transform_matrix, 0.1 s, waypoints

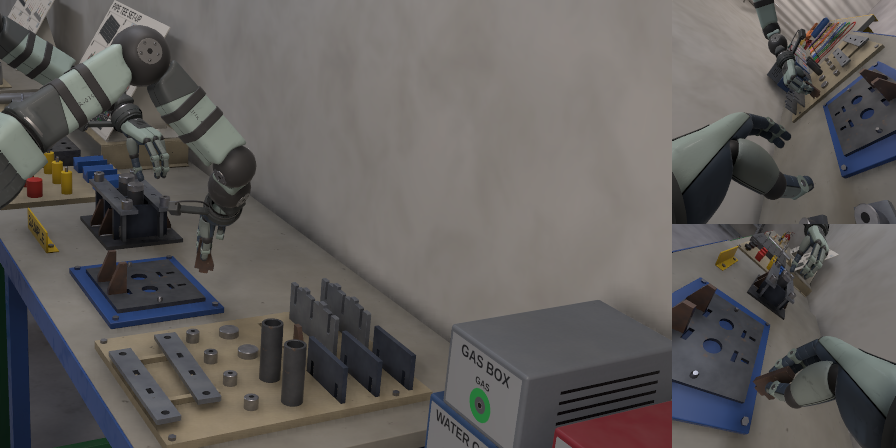R 508 -91 959, -5 16 -99, 47 87 12, 3, tips 13 31 104, 20 47 105, 6 46 106, -8 35 47. L 545 195 1020, 7 -34 -94, -19 92 -34, 50, tips 13 -8 104, 20 -70 105, 5 -71 106, -8 -34 55. Base. Camera -395 -1638 1645, 58 75 -33, 80 -59 7
right matrix: -0.881 0.471 -0.048 0.508 0.459 0.874 0.158 -0.091 0.116 0.117 -0.986 0.959; gripper: 0.003; thumb: 0.013 0.031 0.104; index: 0.020 0.047 0.105; middle: 0.006 0.046 0.106; ring: -0.008 0.035 0.047
left matrix: -0.979 -0.192 0.069 0.545 -0.204 0.919 -0.338 0.195 0.001 -0.345 -0.939 1.020; gripper: 0.050; thumb: 0.013 -0.008 0.104; index: 0.020 -0.070 0.105; middle: 0.005 -0.071 0.106; ring: -0.008 -0.034 0.055
base: 0.000 0.000 0.000

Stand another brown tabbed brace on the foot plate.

right matrix: -0.938 0.340 -0.064 0.506 0.325 0.929 0.175 -0.064 0.119 0.144 -0.982 0.953; gripper: 0.000; thumb: 0.015 0.046 0.099; index: 0.018 0.041 0.103; middle: 0.005 0.039 0.103
left matrix: -0.979 -0.192 0.065 0.545 -0.203 0.923 -0.327 0.194 0.003 -0.333 -0.943 1.019; index: 0.020 -0.071 0.105
base: 0.000 -0.001 0.000
